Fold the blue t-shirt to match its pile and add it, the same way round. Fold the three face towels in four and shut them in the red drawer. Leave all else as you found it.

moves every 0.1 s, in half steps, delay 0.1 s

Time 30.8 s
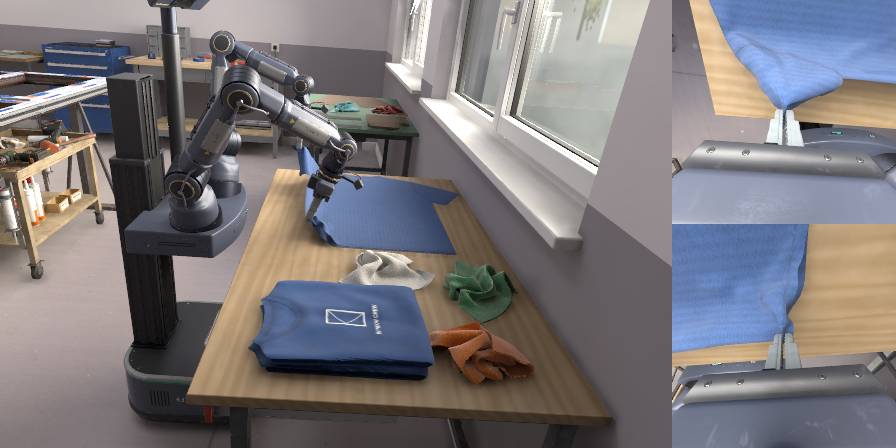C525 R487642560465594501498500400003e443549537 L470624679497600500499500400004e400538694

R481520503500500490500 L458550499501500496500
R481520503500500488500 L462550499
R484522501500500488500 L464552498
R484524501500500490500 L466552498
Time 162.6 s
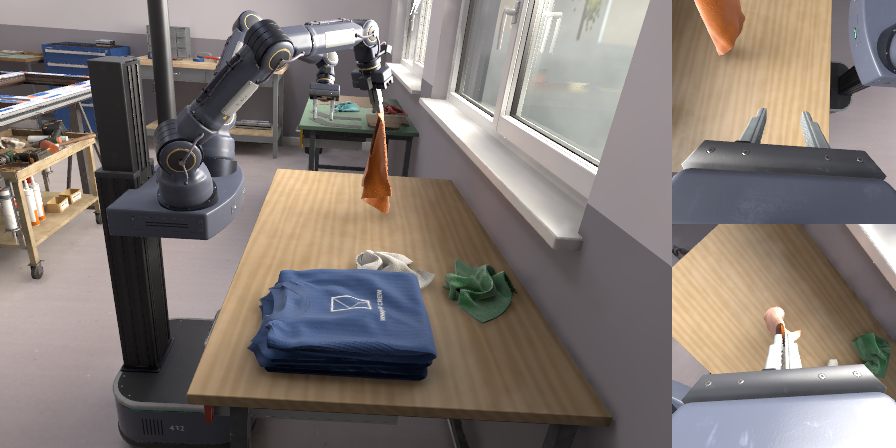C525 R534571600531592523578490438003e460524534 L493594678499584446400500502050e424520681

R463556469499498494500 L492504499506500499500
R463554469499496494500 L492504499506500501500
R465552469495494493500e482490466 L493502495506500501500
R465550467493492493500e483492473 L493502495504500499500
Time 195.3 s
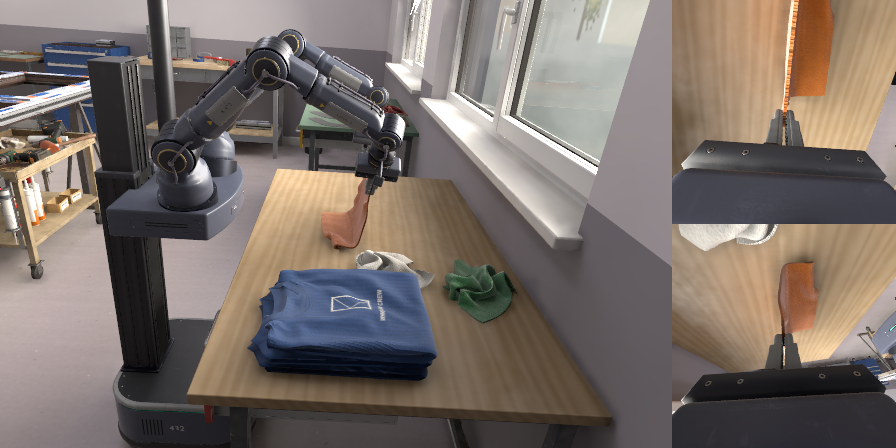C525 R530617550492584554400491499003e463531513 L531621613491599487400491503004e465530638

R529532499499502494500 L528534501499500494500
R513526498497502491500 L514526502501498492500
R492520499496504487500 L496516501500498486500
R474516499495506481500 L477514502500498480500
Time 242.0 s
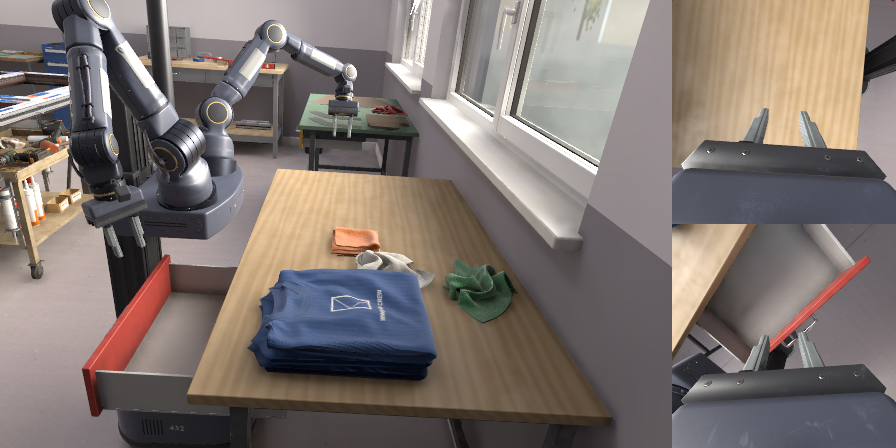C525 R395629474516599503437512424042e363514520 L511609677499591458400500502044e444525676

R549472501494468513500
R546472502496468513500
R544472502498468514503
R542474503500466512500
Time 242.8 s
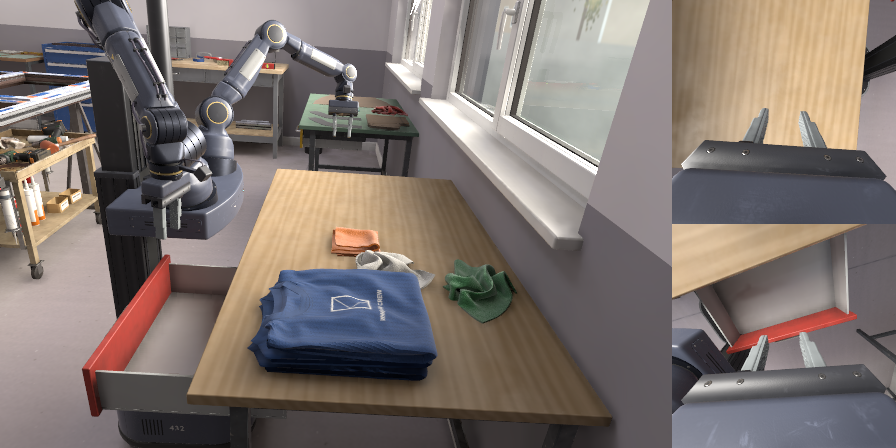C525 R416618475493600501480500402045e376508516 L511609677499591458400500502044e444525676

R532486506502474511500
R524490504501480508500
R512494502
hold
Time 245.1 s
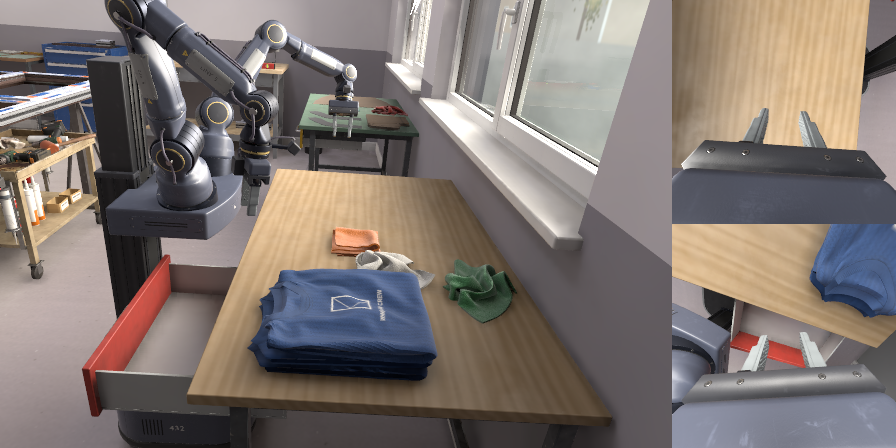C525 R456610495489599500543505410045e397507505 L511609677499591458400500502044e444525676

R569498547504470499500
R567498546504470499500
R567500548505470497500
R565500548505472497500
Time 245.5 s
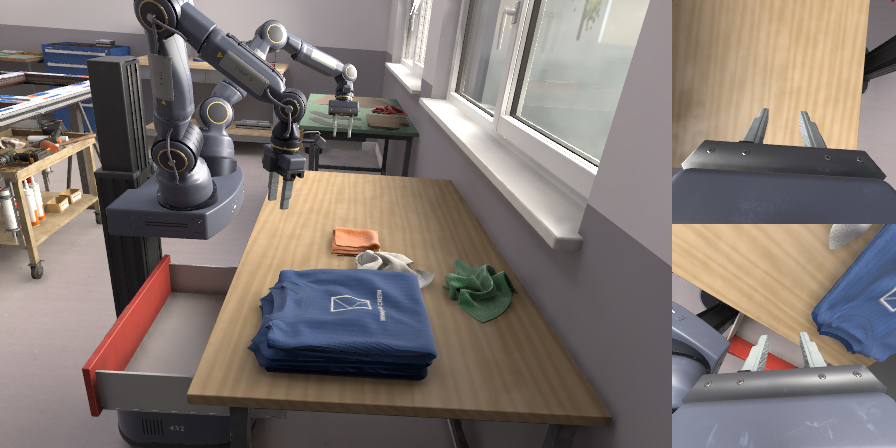C525 R472610506490599500563506422045e411507505 L511609677499591458400500502044e444525676

R564502550504472499500
R563504554504472503500
R565508558504472503500
R562514560506472503500
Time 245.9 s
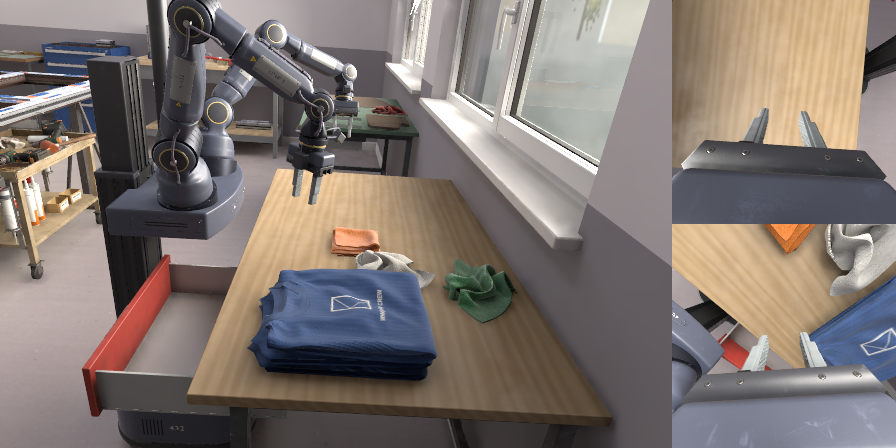C525 R487611518489599500578509438045e426509507 L511609677499591458400500502044e444525676

R562518564506472503500
R562520564504472503500
R560524563504470503500
R558528563506470503500
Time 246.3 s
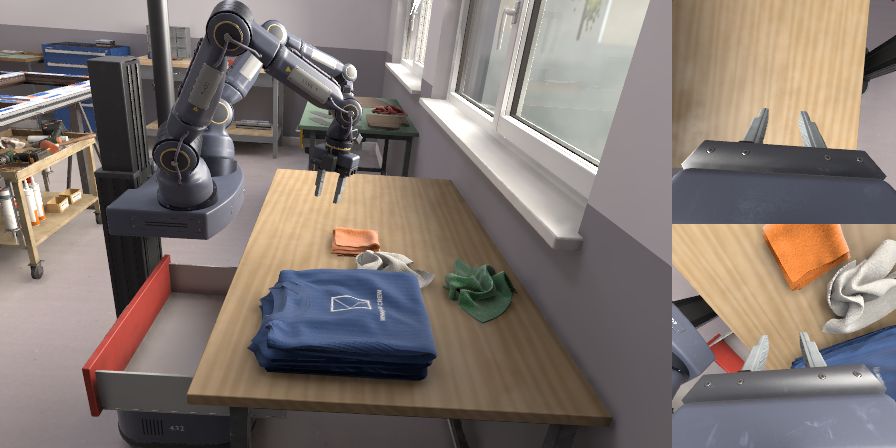C525 R503616533485599500590514459045e447517514 L511609677499591458400500502044e444525676

R557530559506472503500
R557532555506472501500
R556534549504472503500
R553536542504472503500
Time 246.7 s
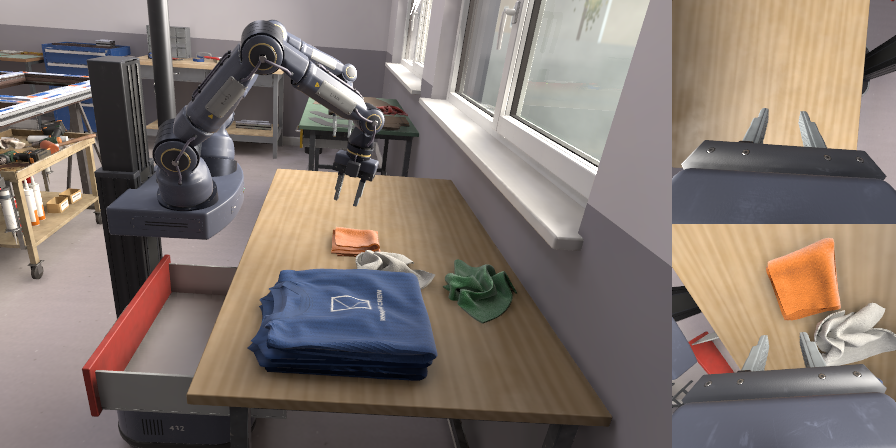C525 R516623545482598501596517480045e462527521 L511609677499591458400500502044e444525676

R553540536506472503500
R550544527504480503500
R545550520501490504500
R541562520503494507500
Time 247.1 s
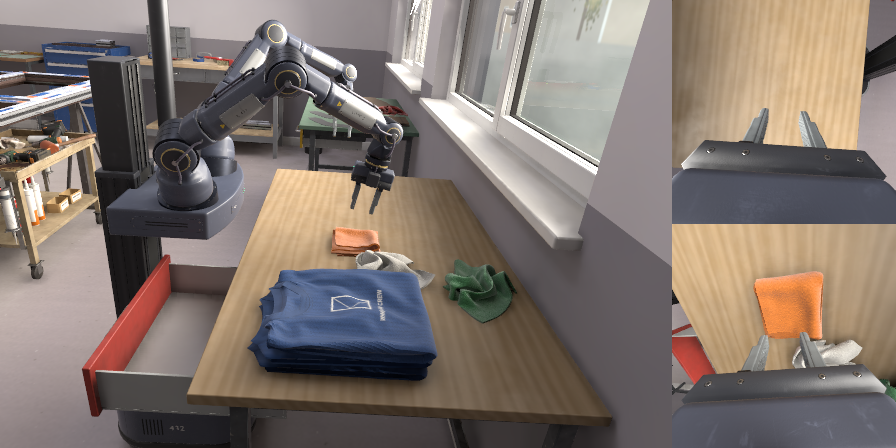C525 R526631551479598500598521495045e471536525 L511609677499591458400500502044e444525676

R538570517503496507500
R528564511501496504500
R517544507500498502500
R508524503
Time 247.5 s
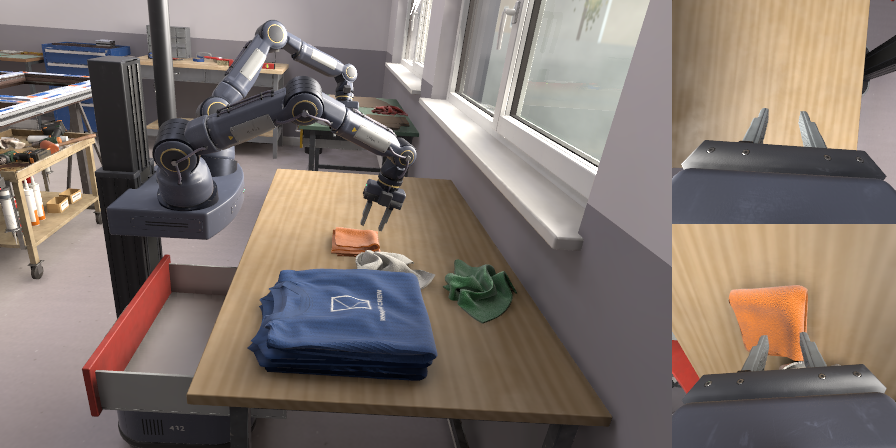C525 R533645555474597500597526498045e481553530 L511609677499591458400500502044e444525676

R502506500500500500500
hold
hold
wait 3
R498498498
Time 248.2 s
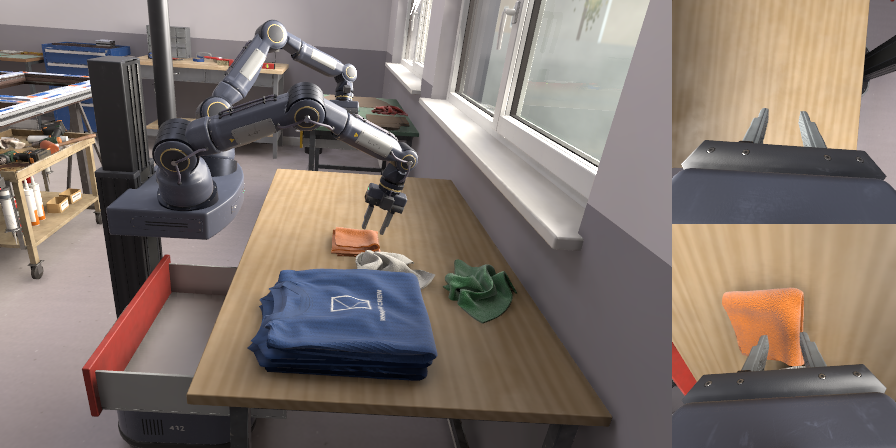C525 R534647555474597500597526498045e482556532 L511609677499591458400500502044e444525676

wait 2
R500506498
R500514498500500500504
R503524496
R503528496
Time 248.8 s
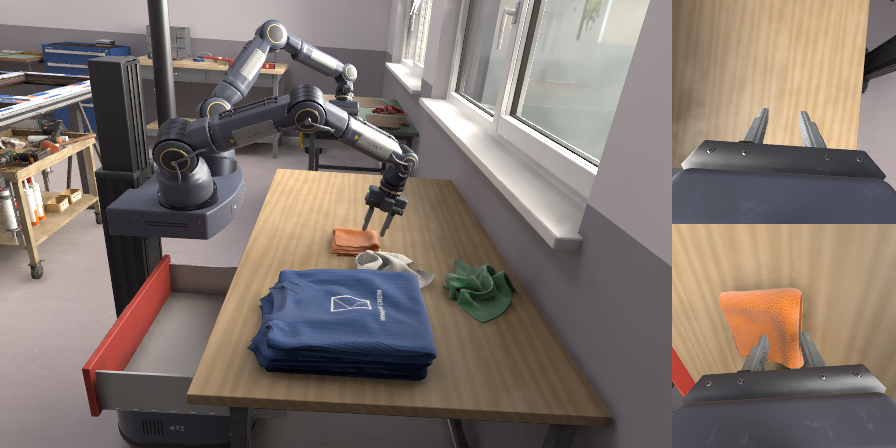C525 R535650555474597500597526498045e483559532 L511609677499591458400500502044e444525676

R500526498
R498522500
R498520500
R498516498
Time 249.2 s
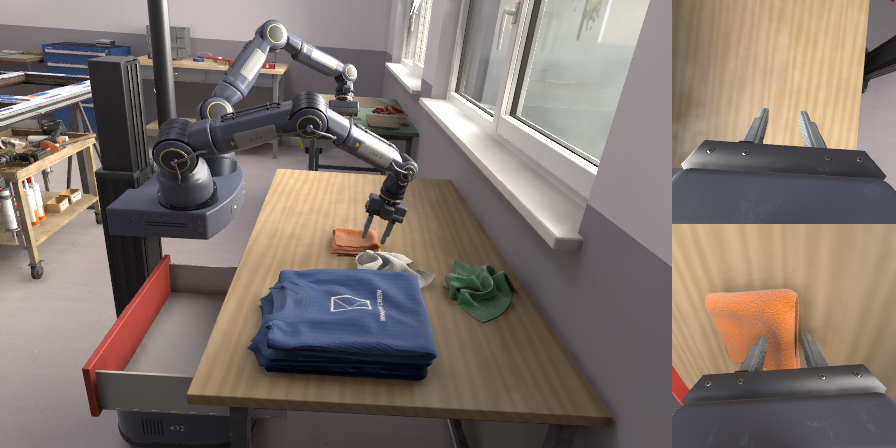C525 R535655555474597500596526498049e484561532 L511609677499591458400500502044e444525676

R498512498
R498508500
hold
hold
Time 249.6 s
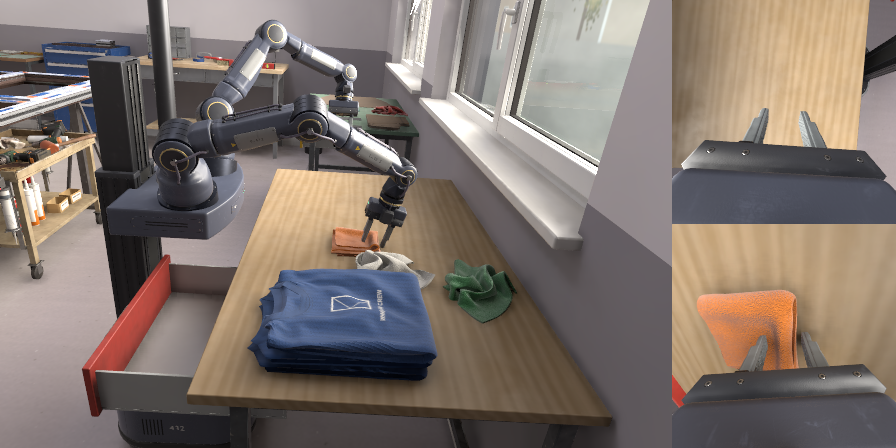C525 R535658555474597500597526498049e485564533 L511609677499591458400500502044e444525676

hold
R496500497502500500493
R494500499502500502486
R492500499499500504500
R492500499499500504479
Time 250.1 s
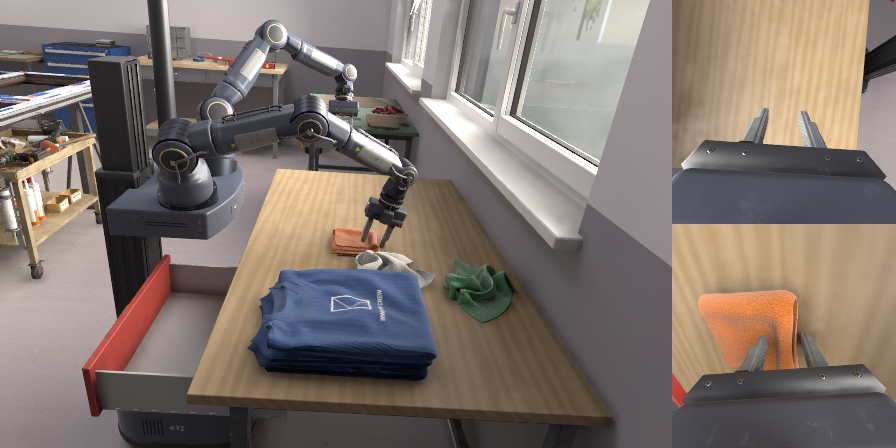C525 R535658555473596500596527498049e485564532 L511609677499591458400500502044e444525676

R490500498501500504500
R490500498501500504472
R490500498499500504500
R492500499499500504472
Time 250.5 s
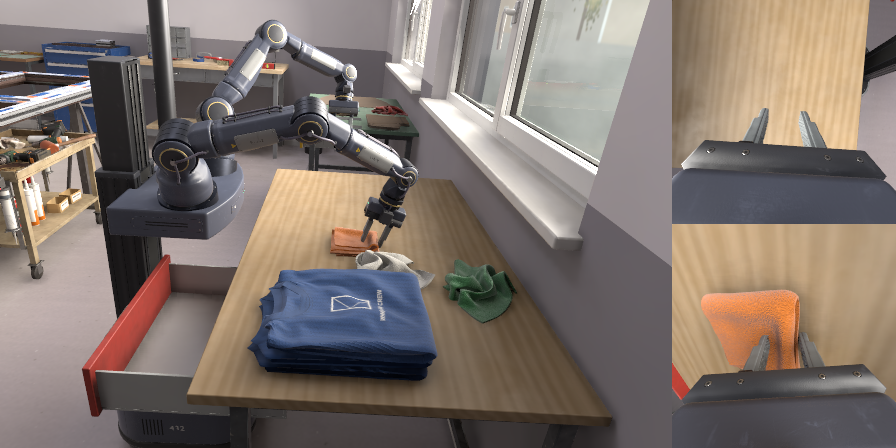C525 R534658555470595500595530499035e485565532 L511609677499591458400500502044e444525676

R494500499501500504500
R492502499501500504491
R492504499499500504500
R490504498499500504493
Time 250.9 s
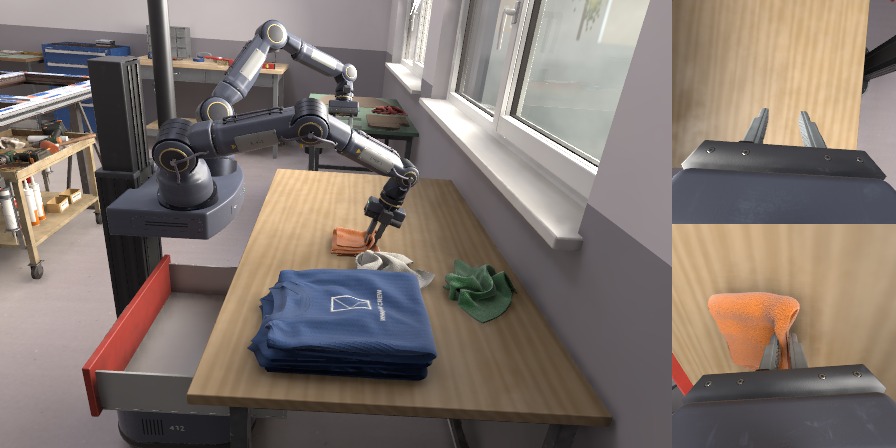C525 R533657555467595501595533498013e485565533 L511609677499591458400500502044e444525676

R490504498499500504493
R490506498501500504494
R492506497501500504494
R494506497500500502494
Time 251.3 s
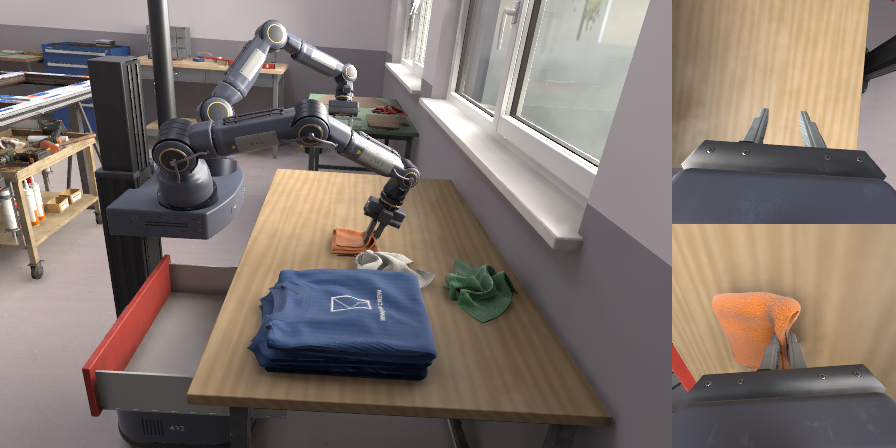C525 R532657555465594501594535498011e486566533 L511609677499591458400500502044e444525676

hold
hold
hold
R492498497
R490488498500500498500
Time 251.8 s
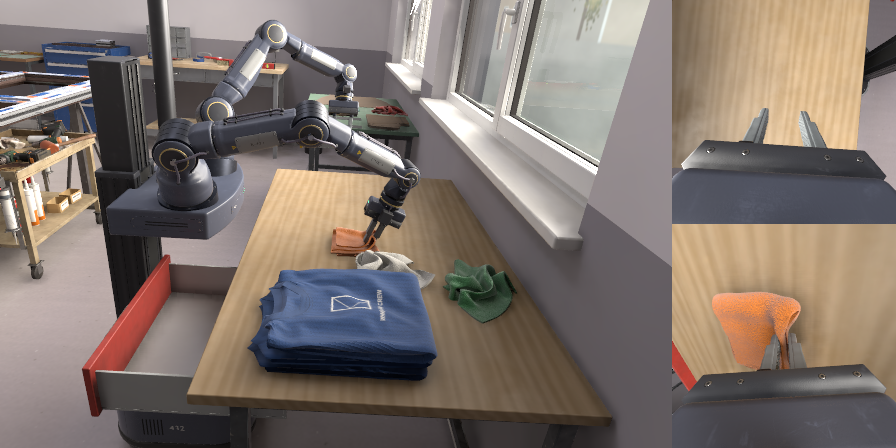C525 R532657555464593501593536498011e486567533 L511609677499591458400500502044e444525676

R488478498499500494500
R488468498499500492500
R488462498500500490500
R488460500500500490500
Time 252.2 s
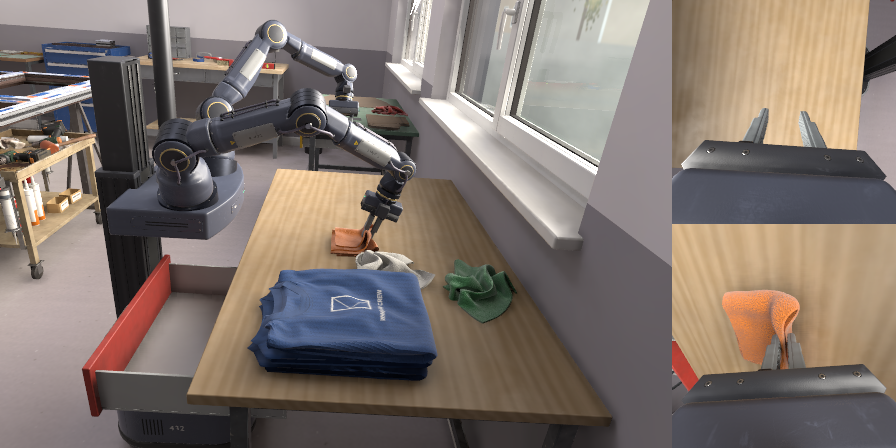C525 R530652555469595500595531498010e484560531 L511609677499591458400500502044e444525676

R486462500500500488500
R484466499500500488500
R484472497501500492500
R488480498501500494500
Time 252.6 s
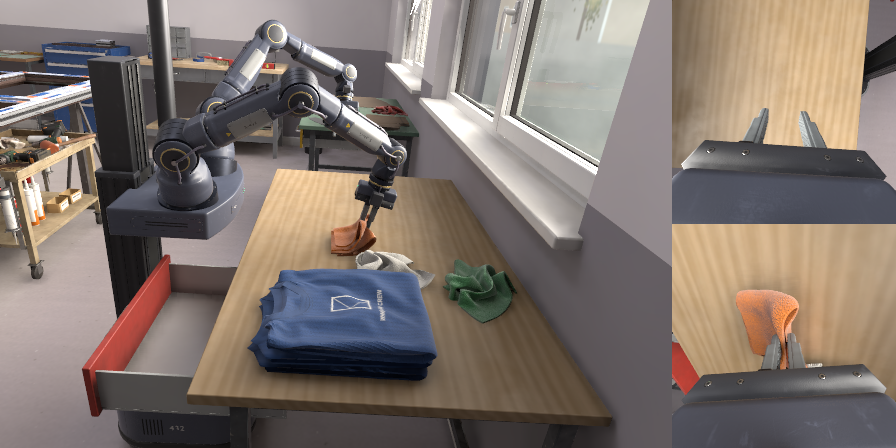C525 R527644555477597500597523498010e479548529 L511609677499591458400500502044e444525676

R494488499
hold
hold
hold
hold
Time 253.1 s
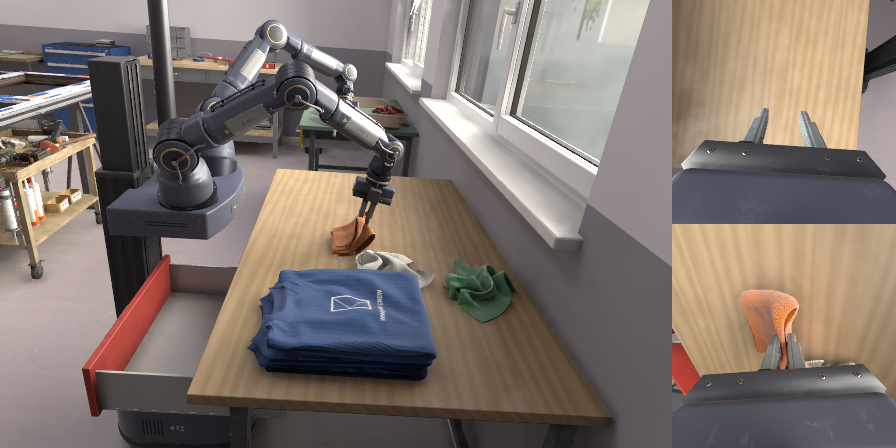C525 R526642555479598500598521498010e477544528 L511609677499591458400500502044e444525676

R494486501500500498500
R491474503499502496500
R486460501499504496500
R480450498499506496500
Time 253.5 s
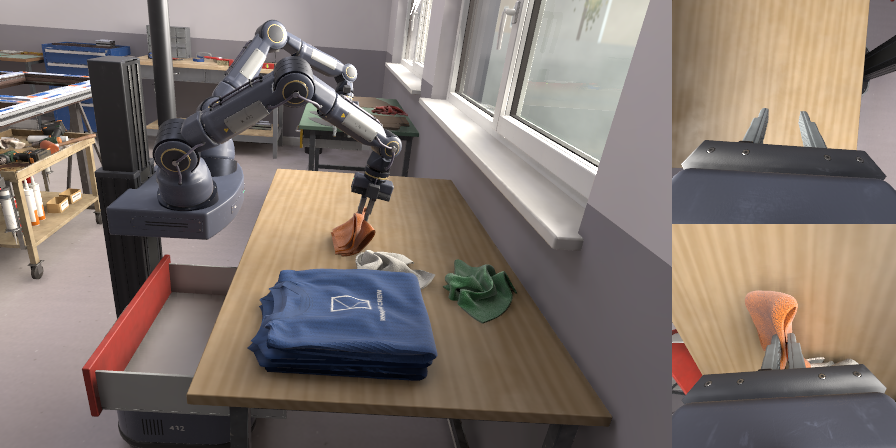C525 R525639556481598500598519497010e475542528 L511609677499591458400500502044e444525676

R474446495499506496500
R471448493499506496500
R470452488499506496500
R468452486499508496500
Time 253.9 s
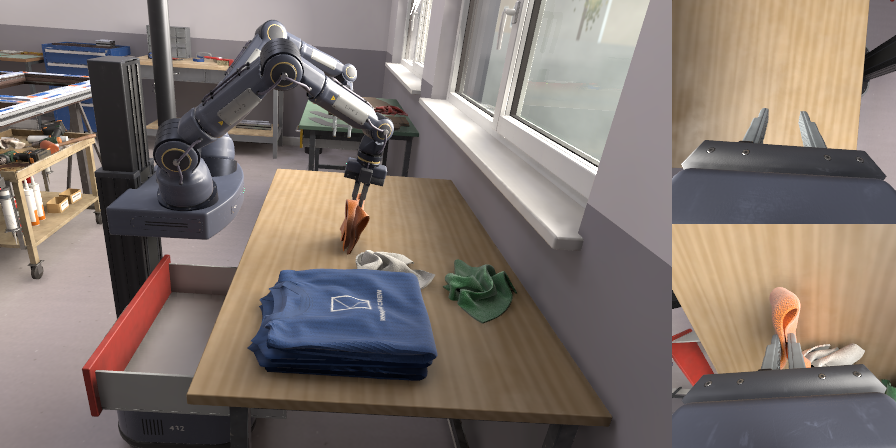C525 R520628555484599500598516493010e468532526 L511609677499591458400500502044e444525676

R465454482499514496500
R461454477499520496500
R457454470499524496500
R452452463497528495500
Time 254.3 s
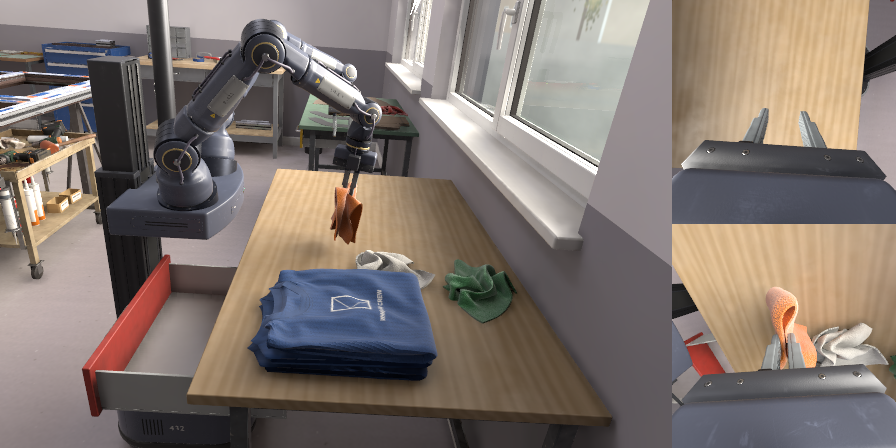C525 R511616550488599501597512479010e455520521 L511609677499591457400500502044e444525676

R447454456497528495500
R444454449496526497500
R441458445496526497500
R439464442496528497500
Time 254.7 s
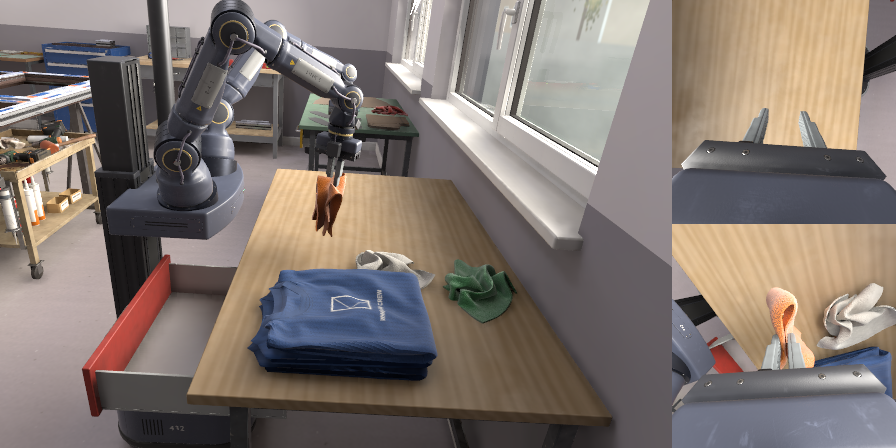C525 R499607539492600500591508459010e439512514 L511609677499591457400500502044e444525676

R439472444499526496500
R439478444499526496500
R439488442496528497500
R439494444496528499500
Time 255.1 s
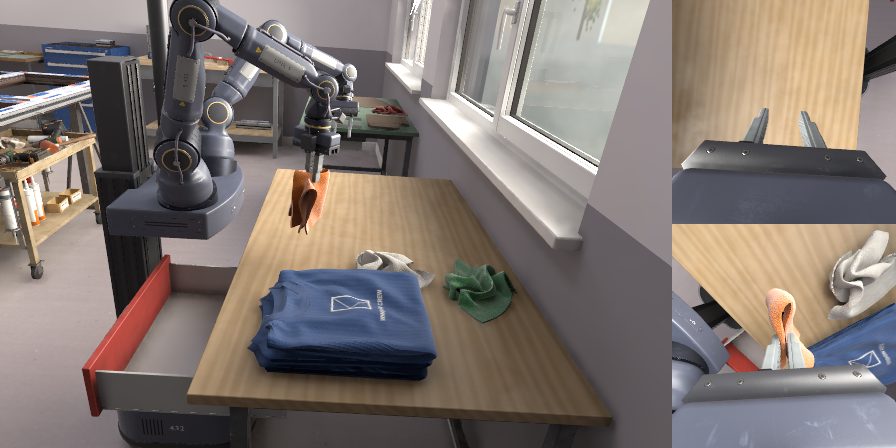C525 R488602529495600501583505444010e425508510 L511609677499591458400500502044e444525676

R437498442498528498500
R436498440500528498500
R436498438500528500500
R434500435498528500500
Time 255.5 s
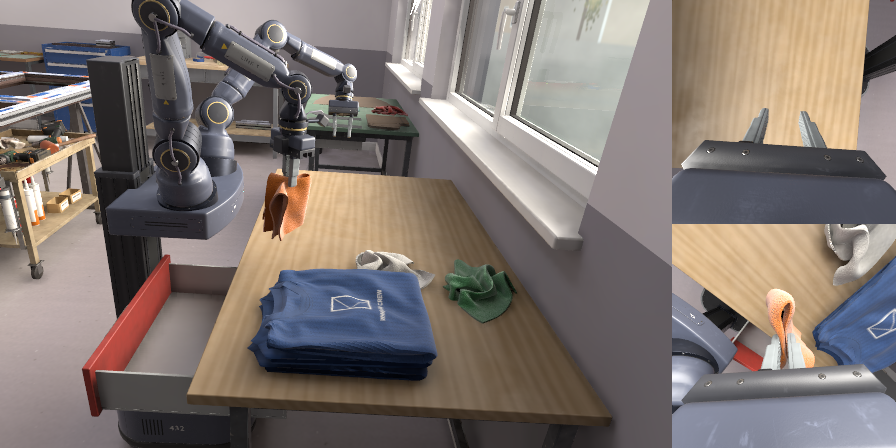C525 R472602515496600501567503426010e406507505 L511609677499591458400500502044e444525676

R433500433498528498500
R433498433498528498500
R432498435498528500500
R436498440498528500500e432516504
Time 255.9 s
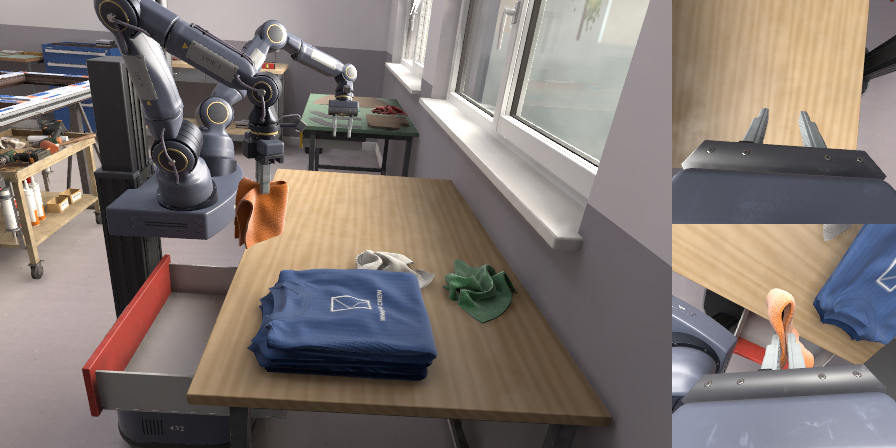C525 R460602502498600501553502415010e392508504 L511609677499591458400500502044e444525676

R435500442498528498500
R435500444498528498500
R436498448498528500500
R441500455500528500500
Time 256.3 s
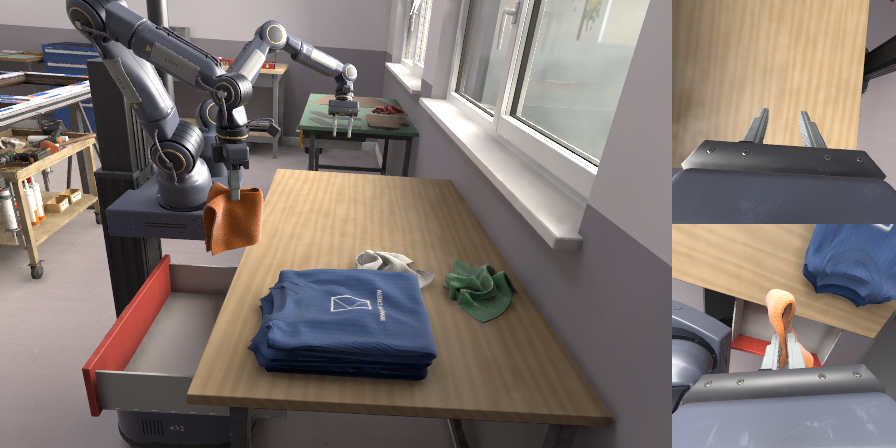C525 R444602489500600500531500405010e375512508 L511608677499591458400500502044e444526675

R439506457502524500500
R438514460502518500500
R436526462502516500500
R435538464504514501500
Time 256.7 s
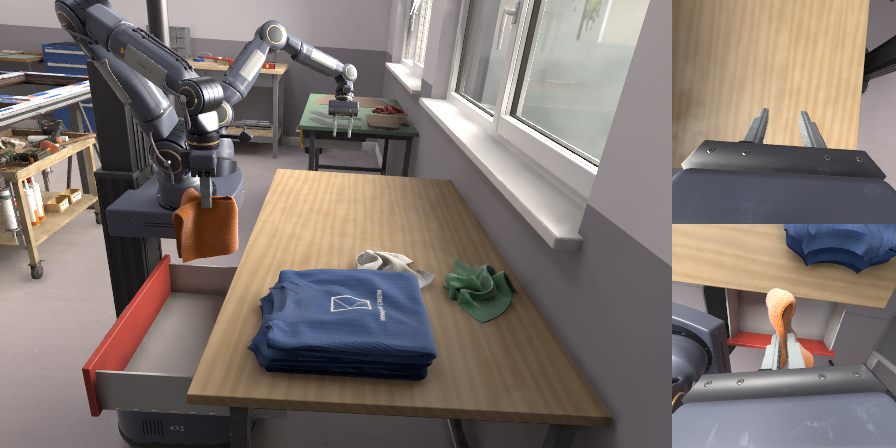C525 R432605481500600502518502402010e369513511 L511609677499591458400500502044e444526676

R437548464504514501500
R445550468502516502500
R452554471502516502500
R461556477504514501500
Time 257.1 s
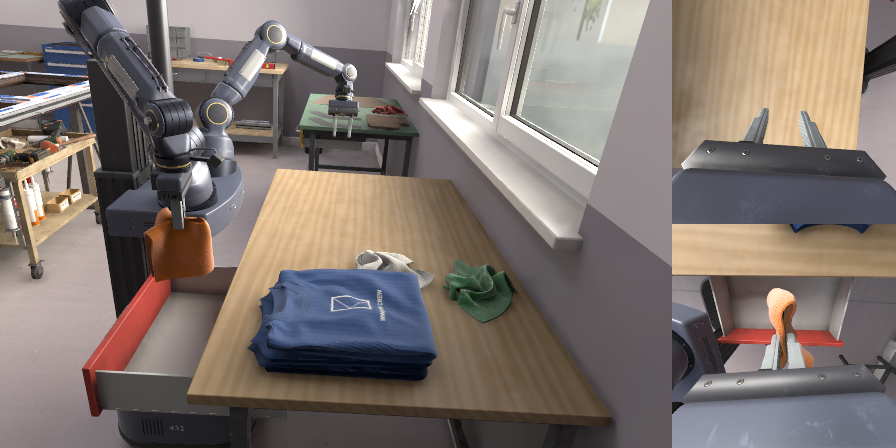C525 R419615474500600505507505400010e370512513 L511609677499591458400500502044e444526676

R474554485504512501500
R485552491504510501500
R493548495504506501500
R496546497
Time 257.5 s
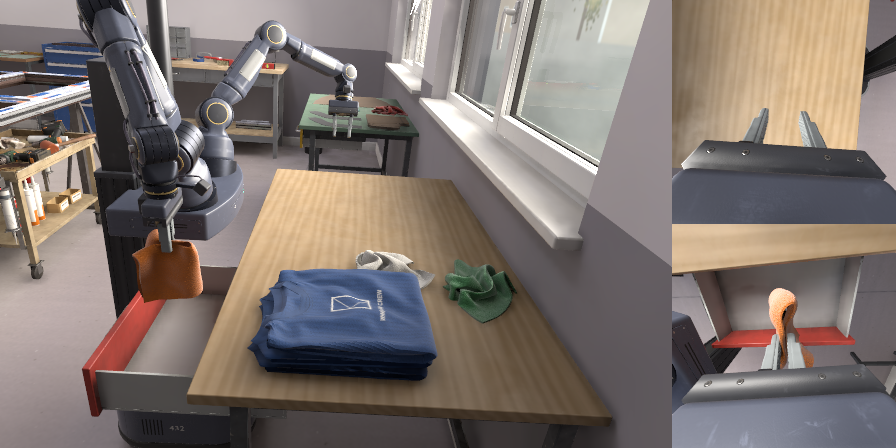C525 R415628471500600508499508400010e382510507 L511609677499591458400500502044e444526675

R497536495e558500474
R495526495e523506474
R494522497502502498500e493512470
R496524499
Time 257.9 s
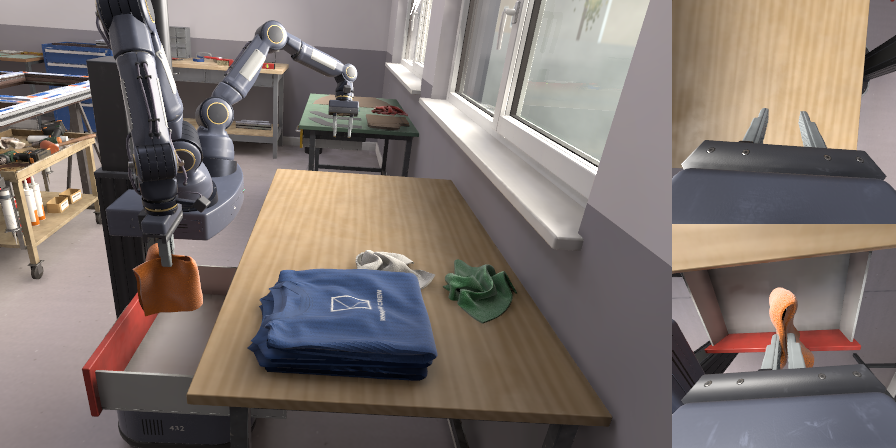C525 R414635470500600509499509400010e393510501 L511609677499591458400500502044e444526675

R496534497502502500500
R496546497
R498554498504500501500
R498554500504500501500
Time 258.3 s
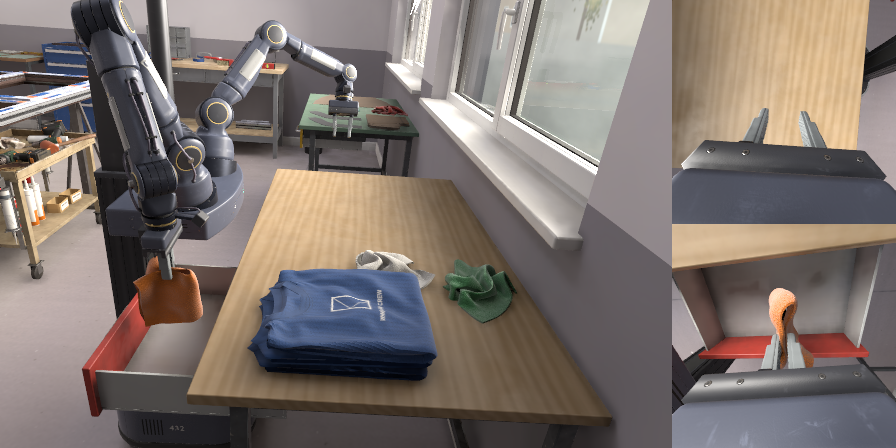C525 R414644470500599510499510401010e386516491 L511609677499591458400500502044e444526676

R498554500504500501500
R498556502e481552446
R498548502502500500500e476552455
R498534500502502500500e475542469
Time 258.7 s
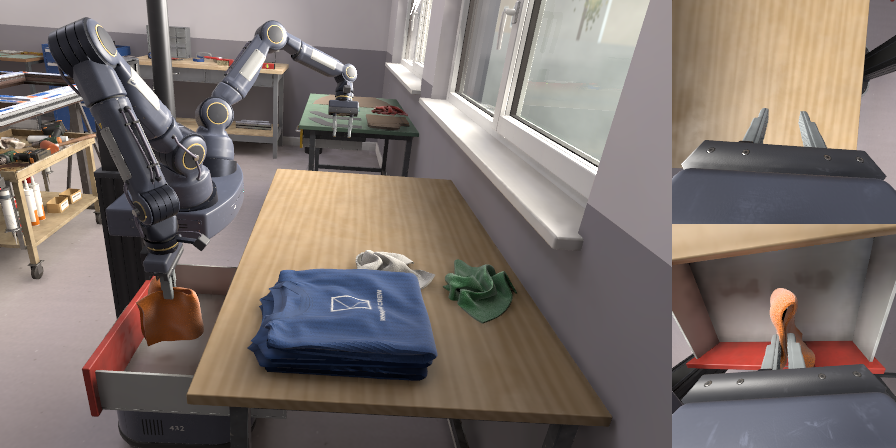C525 R414657470500599513499513401010e380530476 L511609677499591458400500502044e444526676

R498520500e483528481
hold
hold
hold
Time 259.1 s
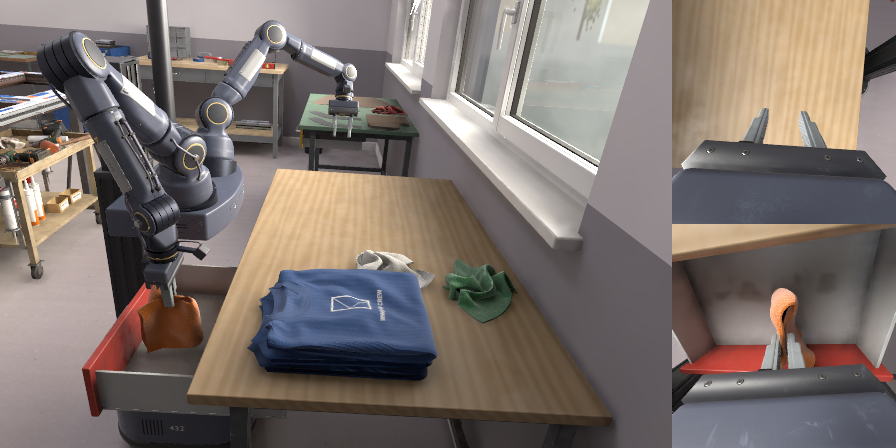C525 R414660470500599514498514401010e378533474 L511608677499591458400500502044e444526675

hold
R500500502
hold
hold
hold
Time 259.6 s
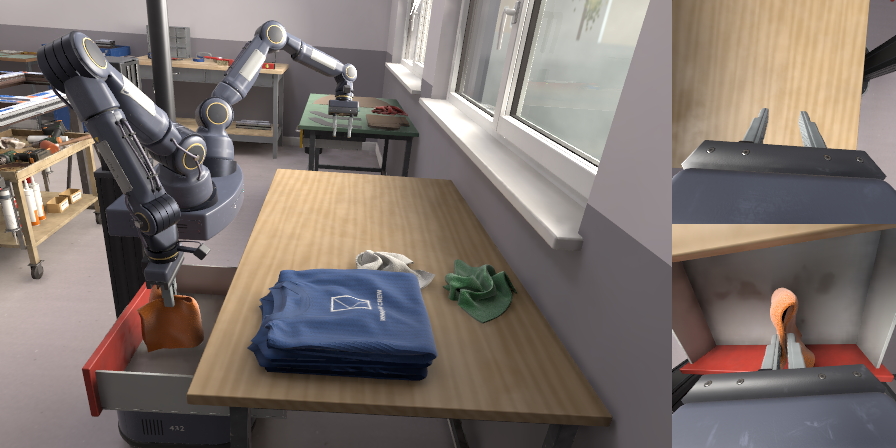C525 R414660470500599514498514401010e378533473 L511609677499591458400500502044e444526675

R498500502
hold
hold
hold
hold
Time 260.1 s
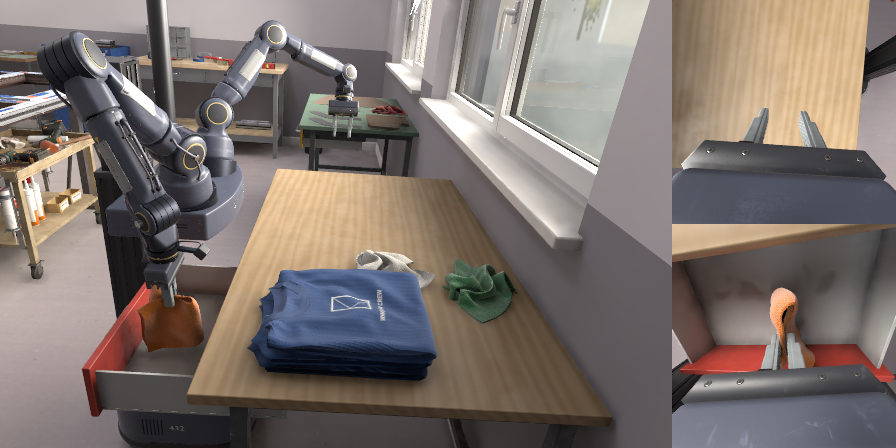C525 R414660470500599514498514401010e378533473 L511609677499591458400500502044e444526675

hold
hold
hold
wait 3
R499504496504500499500
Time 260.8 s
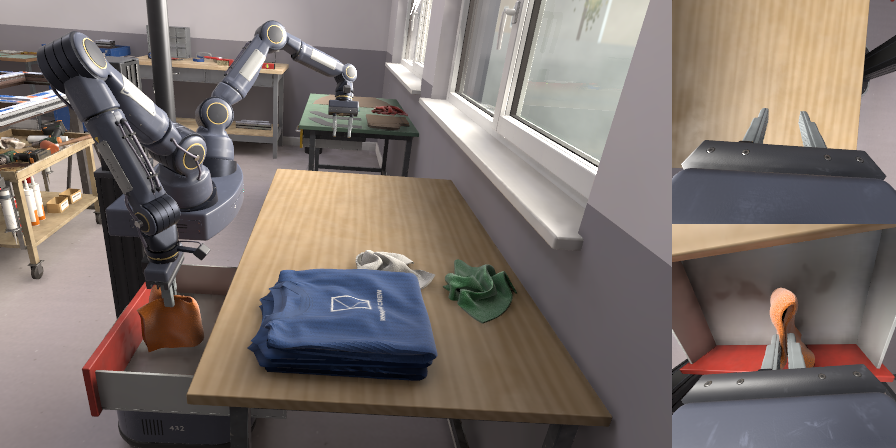C525 R414660470500599514498514401010e378533473 L511609677499591458400500502044e444526676

R497510491508500499500
R499518486512502500500
R500524480514500500500
R498524475514500500500
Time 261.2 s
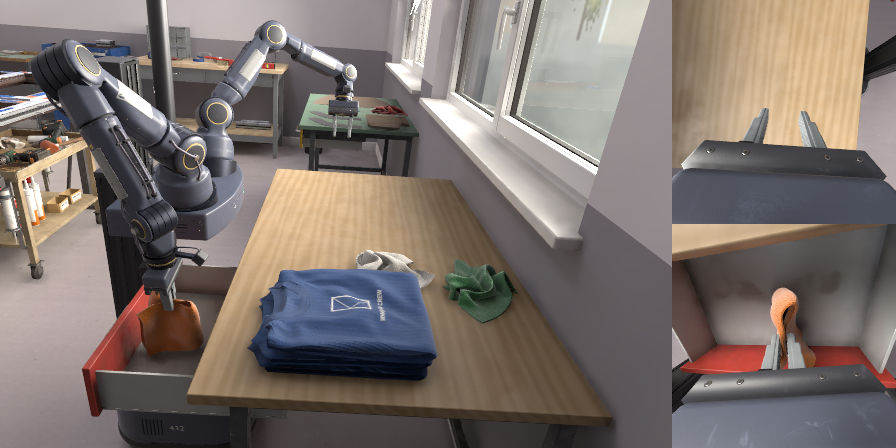C525 R414662468500598519498519402010e375538471 L511609677499591458400500502044e444526676

R497524473510500500500
R499522471508500499500
R499522471506500499500
R499520471506500499500
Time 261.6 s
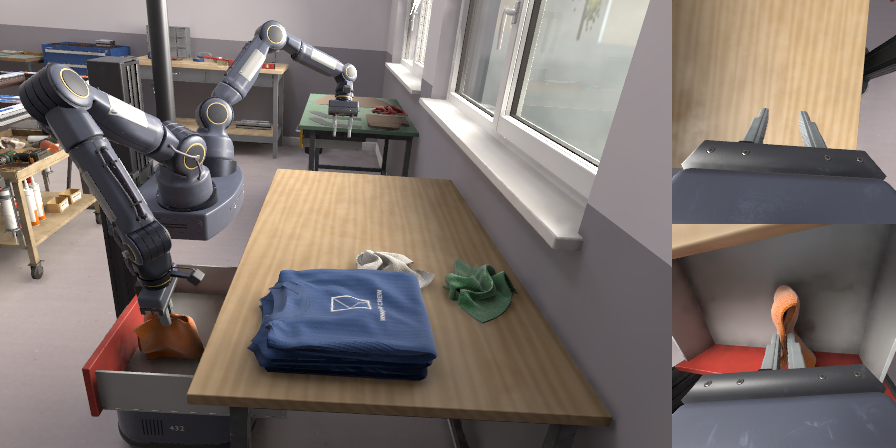C525 R414668462500596527499527404010e372548466 L511609677499591458400500502044e444526676

R497522471506500501500e491542484
R497524471502500500500e484544487
R499526471496500499500e492536488
R499526473494500501500
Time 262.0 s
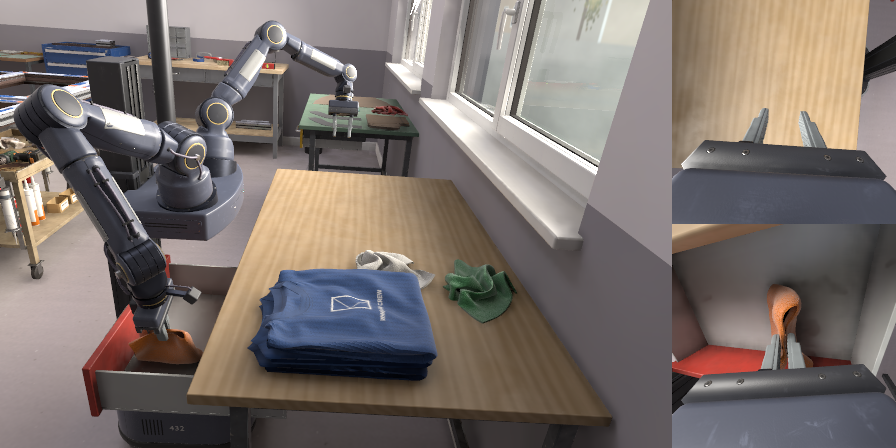C525 R414673456500595530499530405010e369557462 L511609677499591458400500502044e444526676

R499528473494500501500
R499528473494500499500e496532491
R498528475494500499500e483542495
R498530477490502500500
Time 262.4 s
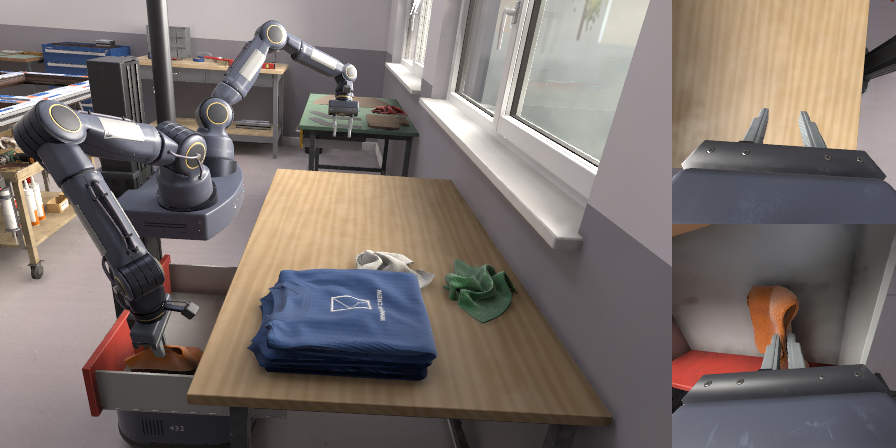C525 R414679450500597526499526403009e369563460 L511609677499591458400500502044e444526676

R498532477486502500500
R500532478486500500500e501522494
R500530480486500501500e492528497
R499526484486500500500
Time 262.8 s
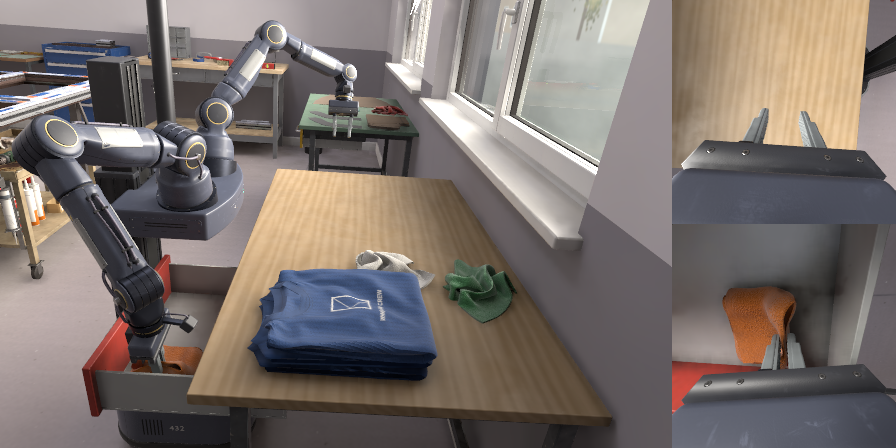C525 R413686444500598518498518402009e368570459 L511609677499591458400500502044e444526676

R498518489490500500500
R499510494494500501500
R500502498496500499500
hold
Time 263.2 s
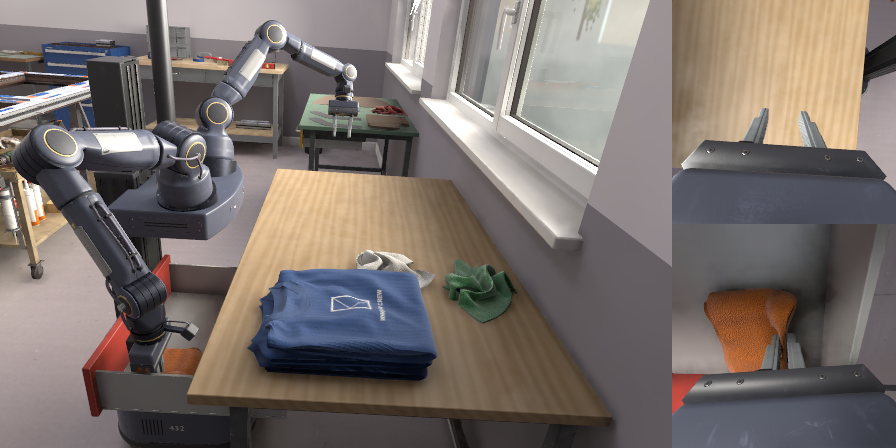C525 R414691442500599511498511401009e368573458 L511609677499591458400500502044e444526676

hold
R498500498498500500510
R499498494496500499519
R497498491494500501500
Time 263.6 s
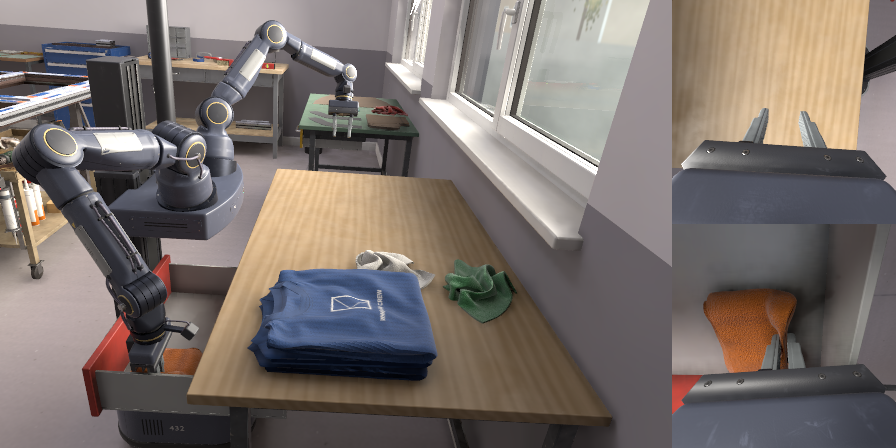C525 R414691442500599511498511401009e368573458 L511609677499591458400500502044e444526676

R497496491492500501519e498500502
R499492494e491496504
R499486496496500499500e497490504
R499476496496500499500e501480504
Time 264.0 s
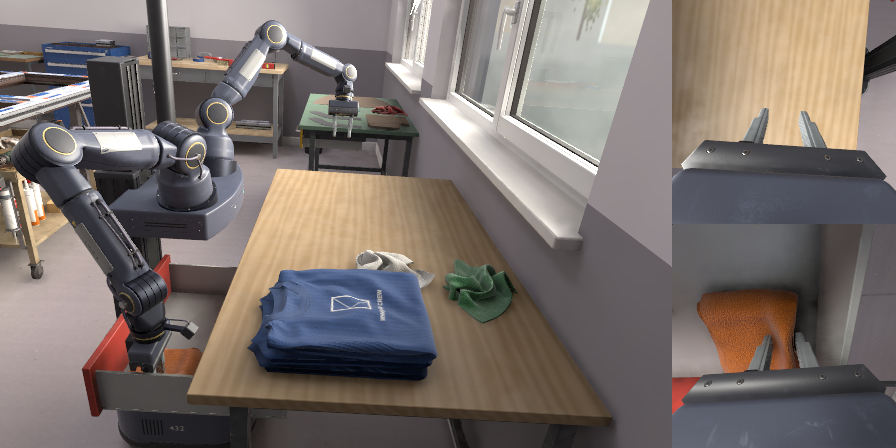C525 R413690440500600506498506400032e367572459 L511609677499591458400500502044e444526676

R498468498496500499503e499470508
R498464502496500499500e498466510
R499458504496500501500e496466511
R501452506e493462515
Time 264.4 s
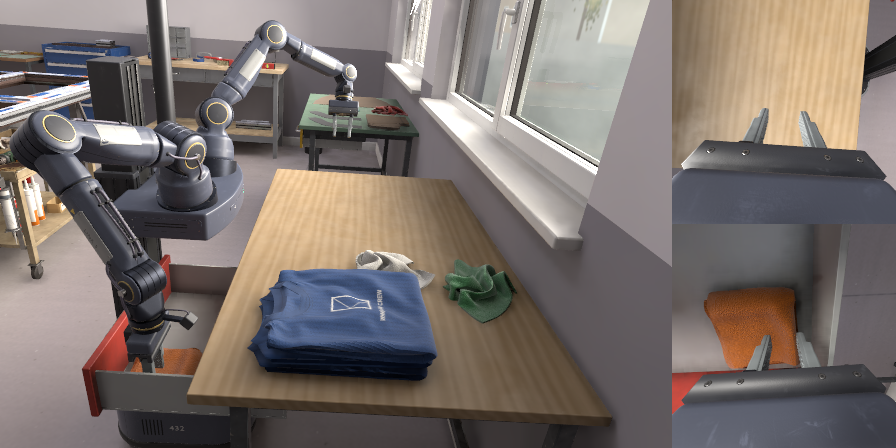C525 R413684439500600503498503400035e367566460 L511609677499591458400500502044e444526676

R500446510498500500505e499452518
R501440514496500499500e500444522
R501440514e500446524
R502460511
